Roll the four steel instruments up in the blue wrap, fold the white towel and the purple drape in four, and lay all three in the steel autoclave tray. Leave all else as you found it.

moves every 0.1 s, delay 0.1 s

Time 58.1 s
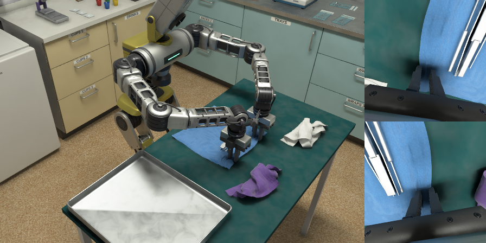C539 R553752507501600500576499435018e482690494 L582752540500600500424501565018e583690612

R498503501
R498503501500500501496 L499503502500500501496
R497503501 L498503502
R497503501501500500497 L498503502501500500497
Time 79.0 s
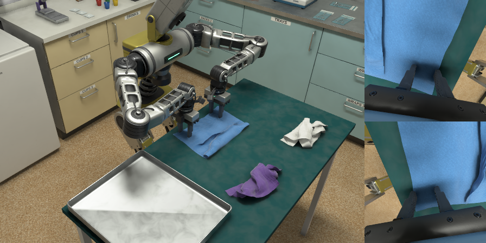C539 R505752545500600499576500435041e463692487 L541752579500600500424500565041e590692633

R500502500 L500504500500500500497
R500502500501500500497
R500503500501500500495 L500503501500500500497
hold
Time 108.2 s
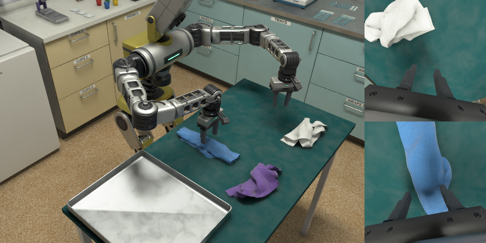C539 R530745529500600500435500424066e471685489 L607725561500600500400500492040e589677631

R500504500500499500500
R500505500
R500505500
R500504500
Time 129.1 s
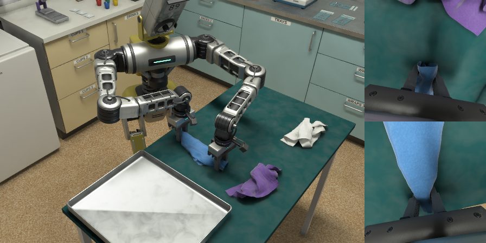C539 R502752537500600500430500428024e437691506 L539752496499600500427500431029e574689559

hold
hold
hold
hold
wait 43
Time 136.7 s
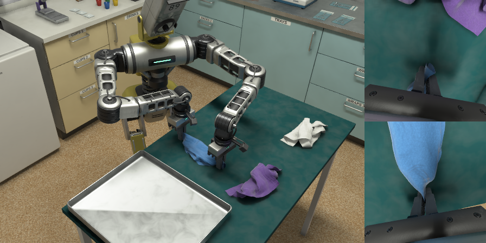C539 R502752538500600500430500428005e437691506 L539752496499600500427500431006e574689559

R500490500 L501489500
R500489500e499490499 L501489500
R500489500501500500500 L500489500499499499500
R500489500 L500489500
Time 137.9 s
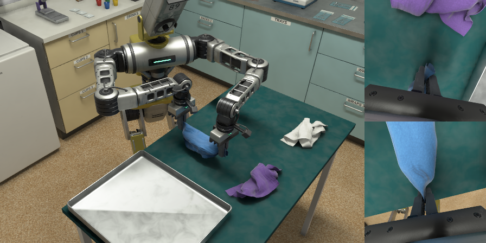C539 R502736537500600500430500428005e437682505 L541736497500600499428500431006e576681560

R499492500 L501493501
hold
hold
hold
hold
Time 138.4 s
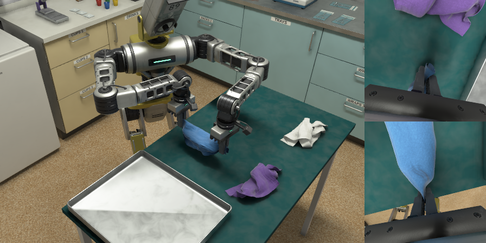C539 R501734537500600500430500428005e437681505 L541734498500600500428500431006e577681561

R500505500 L501504500
R500510501 L502509500
R500512501 L503512500
R500511502 L503512501
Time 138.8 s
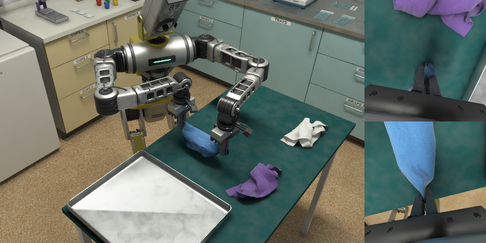C539 R501738537500600500430500428005e437683505 L542738498500600500428500431006e577682561

R499511501 L503510500
R499510500 L502509499
R497508498 L500508497501500500500
R496507496 L498507496
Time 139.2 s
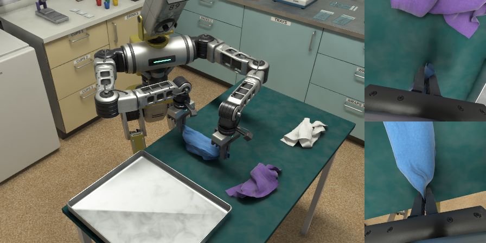C539 R501742537500600500430500428005e436685505 L542742497500600500428500431006e577685560

R495506495 L496505495
R494504494 L496505495
R493504493 L495504494
R493504493 L495504494
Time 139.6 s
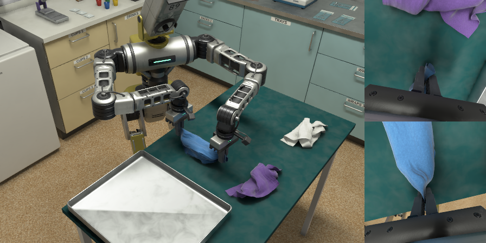C539 R499744534500600500430500428005e433687505 L540744495500600501428501431006e574686558

R493504493 L495504493
R493504493 L495504493
R493503492 L494503493
R493503492 L493503492499500500504
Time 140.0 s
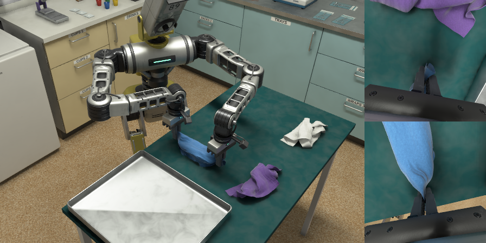C539 R496746532500600501430500428005e430687504 L538746492500600501428501431006e572687557

R493503492 L493503492e491497493
R493503491499500499500 L493503492e490499493
R493503491 L493502492e491501495
R493503492 L493503493
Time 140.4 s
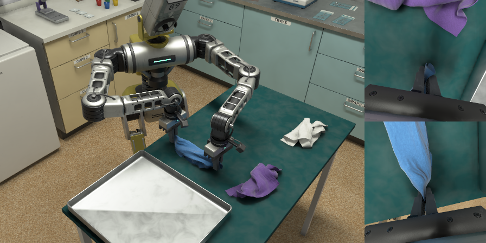C539 R493747528501600500430500428005e425688504 L535747489500600500428500431006e567687554

R493503492 L494503492
R493503492 L494503493
R493503492 L494503493
R493502492 L494503493
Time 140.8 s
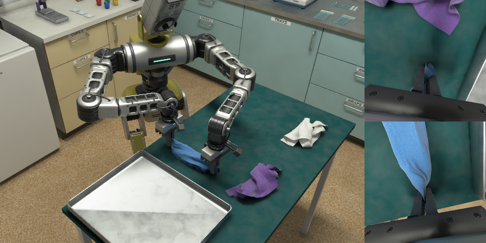C539 R489749524501600500430500428005e419688504 L532749485500600500428500431006e562688551

R494502493 L493503493
R494503493 L493502493
R493503492 L494502493
R493503492 L494503493
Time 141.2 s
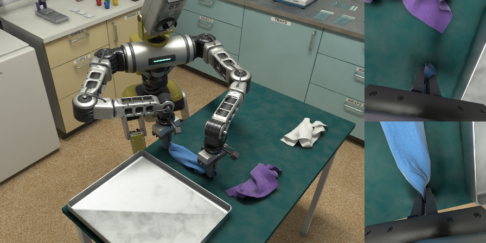C539 R486750520501600500430500428005e416689505 L529750482500600500428500431006e557689548

R494503492 L494503492
R494503493 L494502493
R496502496 L496502496
hold
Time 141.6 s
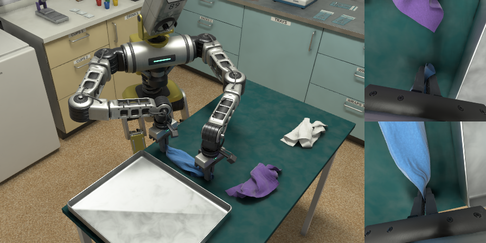C539 R484751518501600500430500428005e413689505 L527751480500600500428500431006e552690547

hold
hold
hold
R500500499500500501513 L500500500500500500512
R500500499500500501532 L500500500500500500530
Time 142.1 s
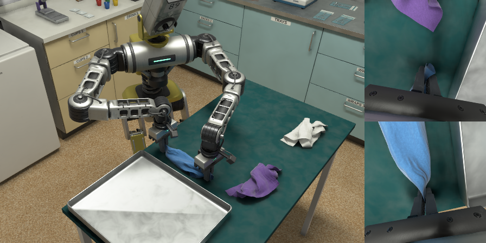C539 R484751518500600500430500428013e413689505 L527751480500600500428500431018e552690547

hold
R500500500501500500518 L500500500500500500519
hold
R499500500500501500500
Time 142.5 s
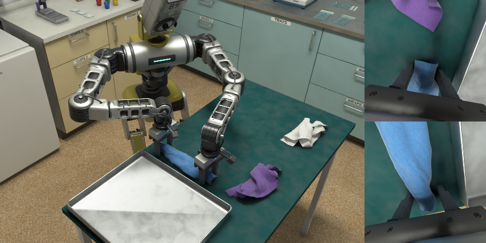C539 R484751518500600501430500428055e413689505 L527751480500600500428500431055e552690547

hold
R500500500
hold
hold
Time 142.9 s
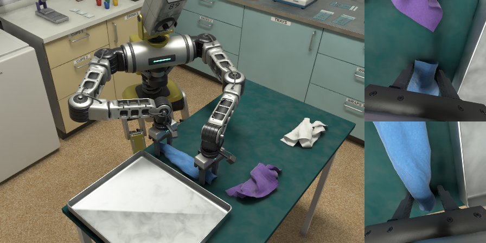C539 R483751518500600500430500429055e413689505 L527751480500600500428500431055e552690547

R500491500 L500491500
R500482500 L501482500
R500479501500499500500e499486499 L501479500
R499480501 L501480500e501488499
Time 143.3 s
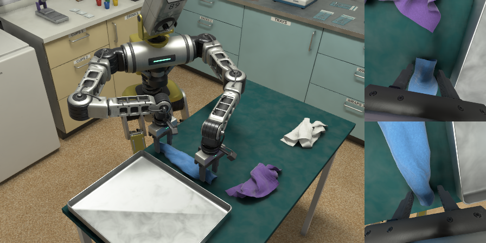C539 R484745518500600500430500428055e413685505 L527745480500600500428500431055e553687547

R499479500 L501479500
R499478499 L501478502500501500497
R498478497500499500500 L500478504500505500497
R497477496500498500497 L501476506500509500500
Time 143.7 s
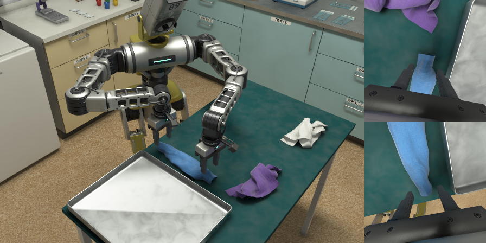C539 R483736517500600500431500428055e412680505 L527736480500600500425500433052e554682547

R495475495500498500500 L501474507500511500500
R495474495500498500500 L501474508501511500500
R495474494500498500500 L501474509501511500500
R496476495500498501500 L501476508500510500497
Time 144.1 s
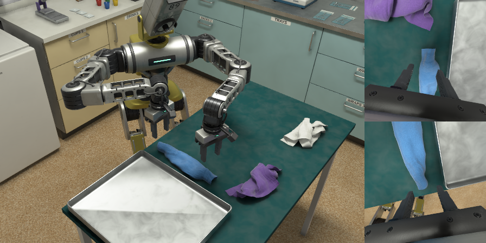C539 R481724515500600500433500426052e409675506 L528724484500600500415500447052e558676549

R498486497 L501486505500506500500
R499496499500499500497
R500500499500499500497 L500500500
R500500500500500500500
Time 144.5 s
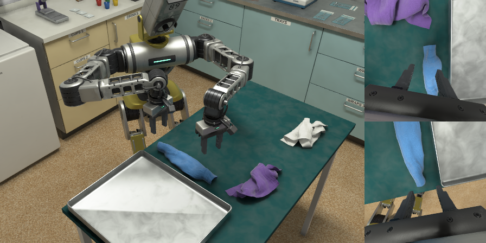C539 R480720514500600500435500424049e409674506 L528720485500600500412500452049e559675550

hold
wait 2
B500500503
B500500513
B500500526
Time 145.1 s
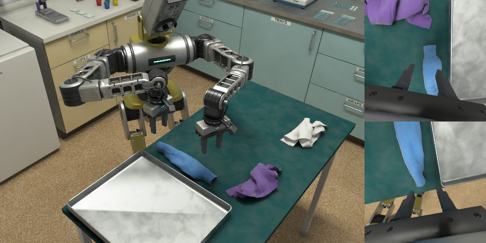C539 R481720514500600500435500424049e411674505 L529720486500600500413500451049e560675551

R501500500 B500500539
L502500500 B500500550
R501500500 B500500559
L501500501 B500500566
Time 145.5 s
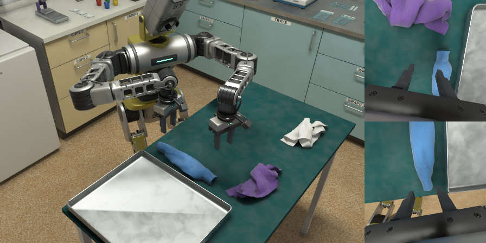C539 R493720516500600500445500416049e427674497 L545720494500600500420500440049e567675565

B500500571
B500500573
R500500501 B500500572
B500500569
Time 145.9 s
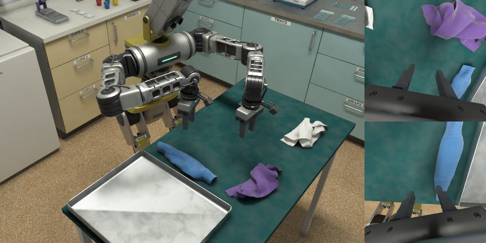C539 R513720523499600500465500406049e453674490 L569720514500600500435500424049e575675588

R500500500 B500500563
B500500555
B500500546
B500500535
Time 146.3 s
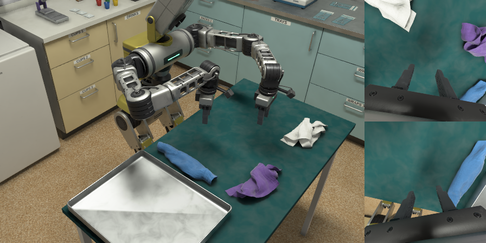C539 R527720532499600500481500402049e470674489 L583720531500600500449500414049e577675603

L499500499 B500500521
R499500499 B501500508
L499500498 B510500501
B524500499
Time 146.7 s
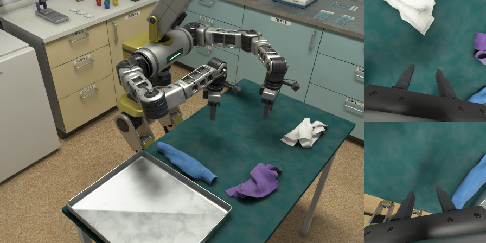C539 R533720536499600500489500401049e479674489 L589720540500600500455500410049e577675610

B534500499
B533500499
B521500499
hold
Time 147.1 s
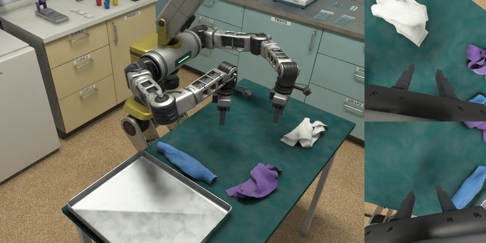C539 R544721527499600500488500401049e490674481 L600721531500600500455500411049e589675601

hold
L499499501
hold
hold
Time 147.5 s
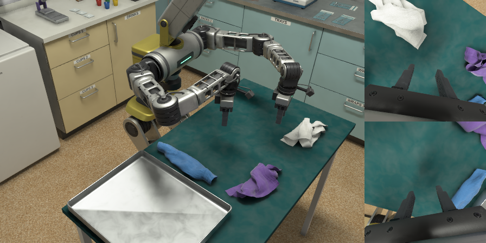C539 R544720528500600500488500401049e490674481 L600720531500600500455500411049e589675601

hold
L502504500500493500500
L504508501500486500497
L505509501500483500500
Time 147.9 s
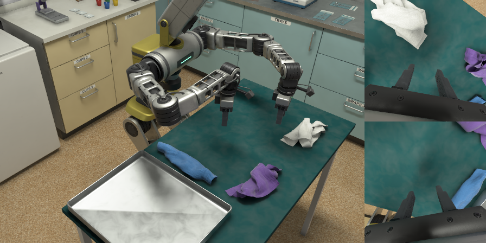C539 R544720528500600500488500401049e490674481 L600722531500600500462500408047e589676601

L504508501500483500500
L504509501500484500500
L505509501500484500500
L505509501500483500500
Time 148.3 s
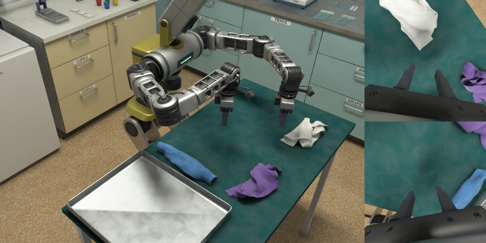C539 R544720528500600500488500401049e490674481 L602725531500600500487500401046e589678602

L504508501500483500497
L504509501500484500500
L504509501500484500500
L504509501500484499500e501502500
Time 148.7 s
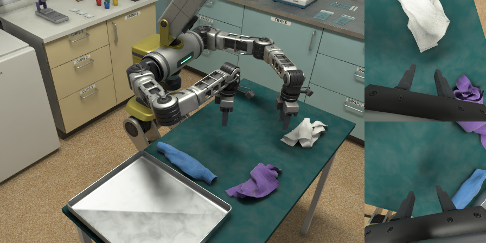C539 R544720528500600500488500401049e490674481 L604729532499600500513500401043e590680602

L505508501500484499500e500499501
L505508501500483500500e500502502
L505508501500483500496
L504509501500484500500
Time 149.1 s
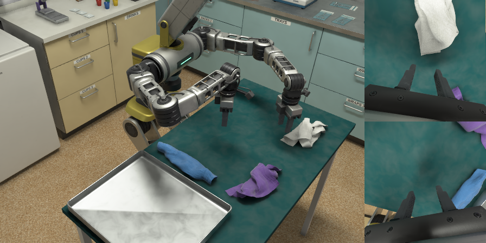C539 R544720527500600500488500401049e490674481 L606733532500600500538500407042e590681602

L504510501500484500500
L504509501500484500500
L504509501500484500500
L504510501500487500500
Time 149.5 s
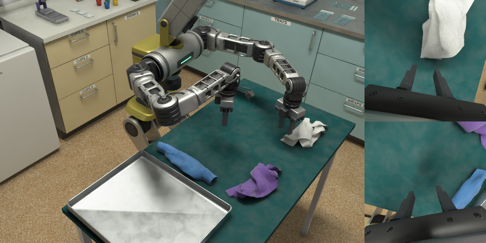C539 R544720528500600500488500401049e490674481 L608737533500600500560500420039e590683602

L503511500500491500500
L503512500500493500500
L503513500500493499500
L503513500500493499500
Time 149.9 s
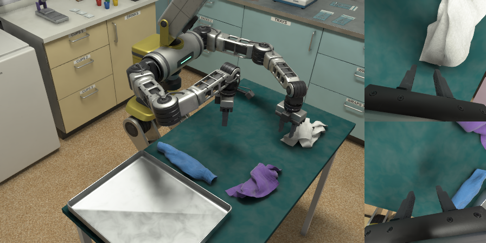C539 R544720528500600500488500401049e490674481 L610742533500600500571500429039e590686602

L503512500500493500500
L502507500
hold
hold
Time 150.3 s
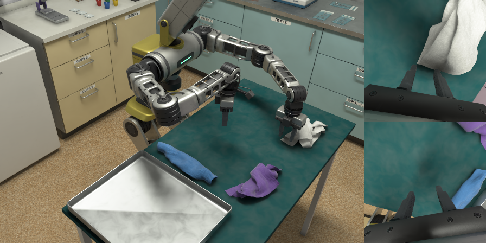C539 R544720528500600500488500401049e490674481 L611746533500600500576500435039e589688601

L501503501
L502506501
L502508501
L502507501499500500500
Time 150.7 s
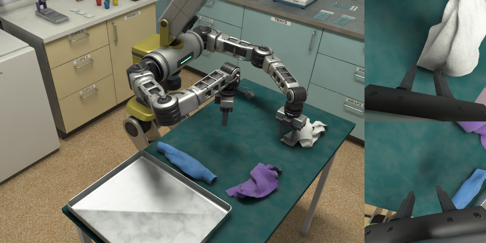C539 R544720528500600500488500401049e490674481 L611749533500600500576500435039e589689601

L502507501
L502507501
hold
hold
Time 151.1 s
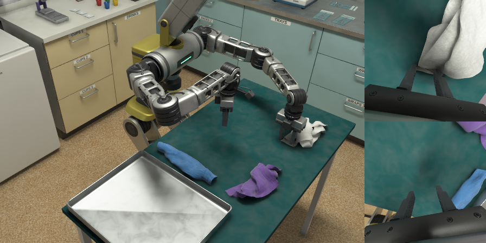C539 R544720528500600500488500401049e490674481 L612751533500600499576500435039e590691602

hold
L500501499
L500502499
L500502500
L500502501
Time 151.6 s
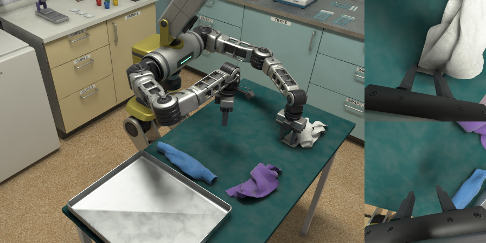C539 R544720528500600500488500401049e490674481 L612752533500600499576500435039e589691602

L500502500
L500503500
L500503500500500500496
hold
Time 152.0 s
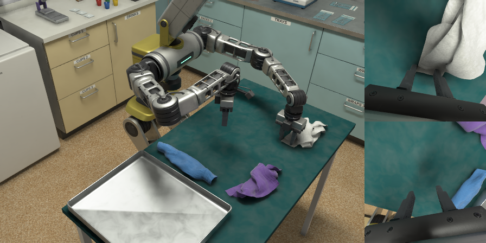C539 R544720528500600500488500401049e490674481 L612752533501600499576499435038e589691602

L500504500
hold
L499504501501500501496
hold
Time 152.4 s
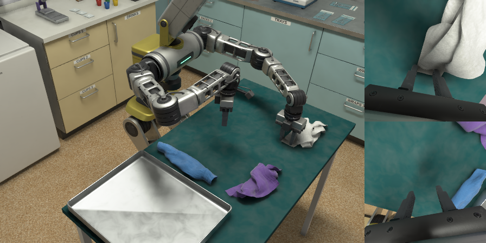C539 R544720528500600500488500401049e490674481 L612752533501600499576499435031e589691602

hold
hold
L499505501500500501496
hold
hold
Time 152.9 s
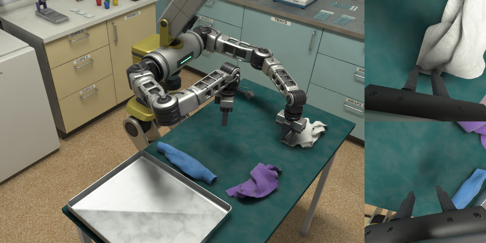C539 R544720528500600500488500401049e490674481 L612752533501600499576499435028e589691602

hold
L499505501501500501496
hold
L499504501
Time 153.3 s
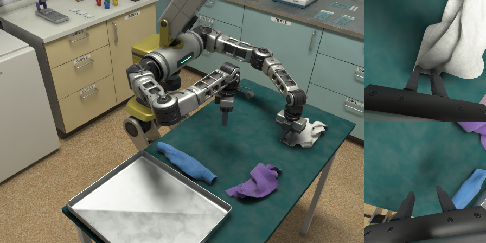C539 R544720528500600500488500401049e490674481 L612752533501600499576499435024e589691602

hold
L499505501501500501495
hold
L499504501
hold
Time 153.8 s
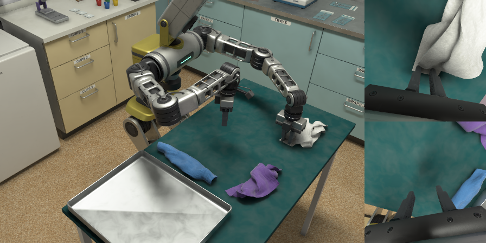C539 R544720528500600500488500401049e490674481 L612752533501600499576499435019e589691602

L499505501500500501496
hold
hold
L499504501
L499504501501500501496
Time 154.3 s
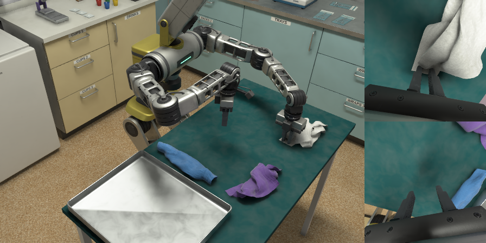C539 R544720528500600500488500401049e490674481 L612752533501600499576499435016e589691602

hold
hold
hold
L499505501500500501497
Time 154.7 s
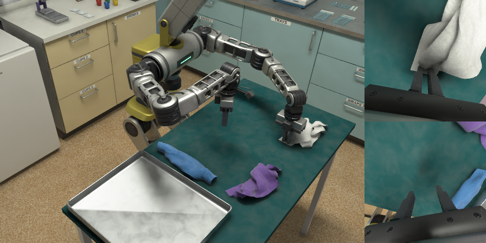C539 R544720528500600500488500401049e490674481 L612752533501600499576499435012e589691602

L499505501500499501497
L499505501501499501497
L500504501501500501500
L500504501500500501503
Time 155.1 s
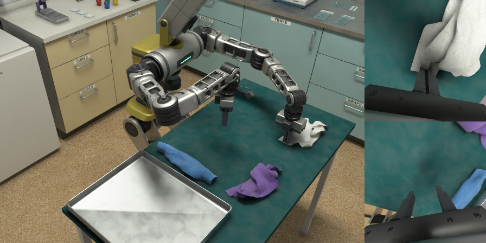C539 R544720528500600500488500401049e490674481 L612752533501600500576499435004e589691602

hold
L500505500500500500497
hold
L500504501
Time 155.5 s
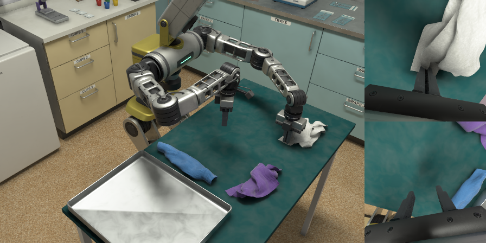C539 R544720528500600500488500401049e490674481 L612752533501600499576499435002e589691602

hold
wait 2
L500504500501500501504
hold
hold
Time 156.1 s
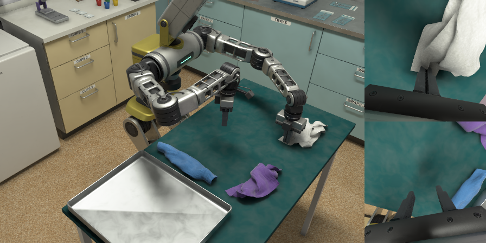C539 R544720528500600500488500401049e490674481 L612752533500600500576500435003e589691601

hold
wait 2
R500498500501498499500 L500494502498502500500
R499496500503496497500 L499485504497505500500
R498494501504495496500 L500479505497506500500
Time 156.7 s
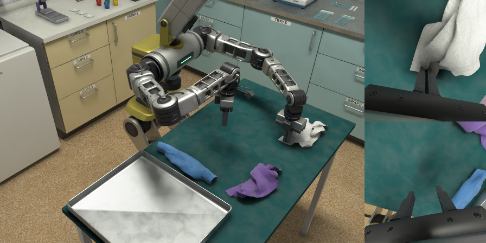C539 R544720528501600501491501400049e488674480 L612750534501600498575498434003e591690604

R498494501503495497500 L499478504497506500500
R499495500503496497500 L500478503497505500500
R499495500503496497500 L500479504497505500500
R499494501504495497500 L499478504497506500500
